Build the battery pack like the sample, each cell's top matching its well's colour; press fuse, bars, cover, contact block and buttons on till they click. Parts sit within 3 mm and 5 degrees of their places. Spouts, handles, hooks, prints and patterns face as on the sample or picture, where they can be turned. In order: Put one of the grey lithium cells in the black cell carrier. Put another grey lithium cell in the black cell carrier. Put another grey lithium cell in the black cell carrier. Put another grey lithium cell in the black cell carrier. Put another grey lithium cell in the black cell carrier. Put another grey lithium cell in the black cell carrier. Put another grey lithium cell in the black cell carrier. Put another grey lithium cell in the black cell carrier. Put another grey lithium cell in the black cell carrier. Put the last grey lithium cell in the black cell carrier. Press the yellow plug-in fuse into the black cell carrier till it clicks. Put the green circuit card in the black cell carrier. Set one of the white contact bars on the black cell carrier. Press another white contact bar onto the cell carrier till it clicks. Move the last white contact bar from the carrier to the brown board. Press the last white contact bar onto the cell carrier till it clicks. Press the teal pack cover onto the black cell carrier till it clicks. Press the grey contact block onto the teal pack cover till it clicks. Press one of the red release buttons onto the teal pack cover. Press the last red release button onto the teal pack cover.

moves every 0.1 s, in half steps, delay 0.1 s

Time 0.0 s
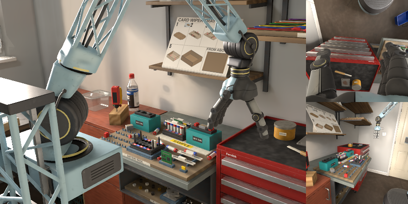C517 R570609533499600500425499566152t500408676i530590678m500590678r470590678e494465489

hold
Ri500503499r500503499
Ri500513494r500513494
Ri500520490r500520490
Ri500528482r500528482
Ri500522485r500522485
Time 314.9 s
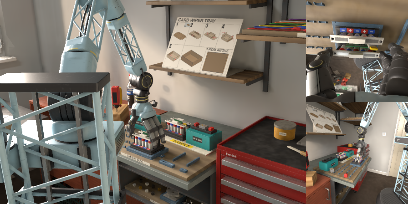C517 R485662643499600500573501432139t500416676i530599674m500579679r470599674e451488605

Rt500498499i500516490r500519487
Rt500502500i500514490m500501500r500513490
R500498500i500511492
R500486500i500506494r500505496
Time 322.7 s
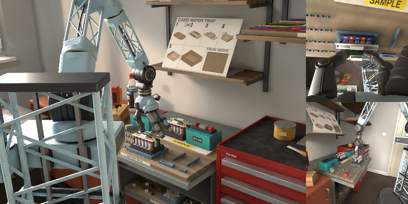C517 R490656649500600499573499432037t500469676i530625657m500529678r470623659e447488605

R505492504
hold
hold
hold
R495496496
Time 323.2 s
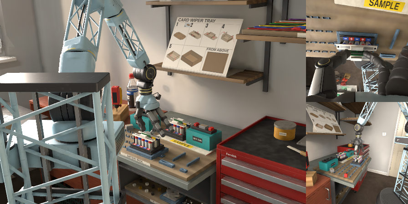C517 R491655649500600499573499432037t500469676i530625657m500529678r470623659e447488605

R490494492
R486494486
R485498483
R485502483
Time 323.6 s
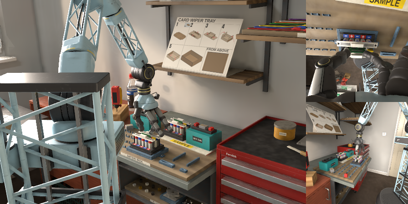C517 R489654648500600499573499432037t500469676i530625657m500529678r470623659e446486604

R486502486
R489504489
R492506493
R497508497
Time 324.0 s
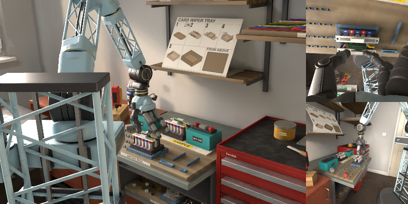C517 R486655645500600499573499432037t500469676i530625657m500529678r470623659e445485603

R502508501
R503504503
R505502504
R505500504
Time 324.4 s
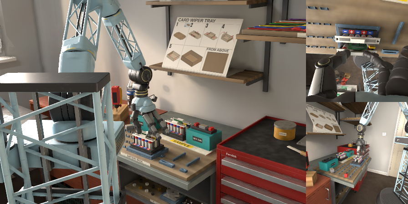C517 R486656645500600499573499432037t500469676i530625657m500529678r470623659e446486604

R505500504
hold
R504500502
hold
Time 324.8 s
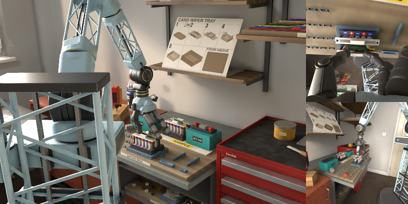C517 R487656646500600499573499432037t500469676i530625657m500529678r470623659e446486604

R502500501
hold
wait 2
R498500499
hold
